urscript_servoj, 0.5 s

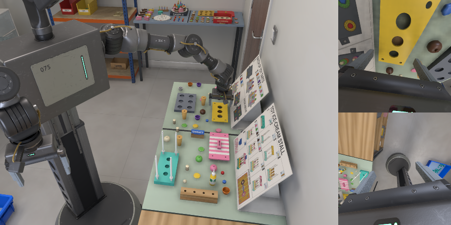R joints 139 36 -126 129 -62 27 -154, 416 -259 436, 0 0 -100, -47 -88 0, 110. L joints 66 63 -125 45 -47 13 29, 329 788 49, -17 24 -96, -83 -56 0, 110. Torso joints 857. Base. Camera 990 -369 1019, -54 57 -62, 74 67 -2
servoj([2.4322, 0.6234, -2.2033, 2.2552, -1.0883, 0.4780, -2.6924]) # right
rq_move(0) # right
servoj([1.1505, 1.1042, -2.1835, 0.7774, -0.8130, 0.2193, 0.5116]) # left
rq_move(1) # left
set_torso([0.857])
set_base([0.000, 0.000, 0.0000])

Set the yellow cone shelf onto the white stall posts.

servoj([2.4312, 0.6222, -2.2036, 2.2534, -1.0884, 0.4782, -2.6934]) # right
servoj([1.1079, 1.0732, -2.1780, 0.7307, -0.7867, 0.2425, 0.5223]) # left
set_base([0.000, 0.000, -0.0003])
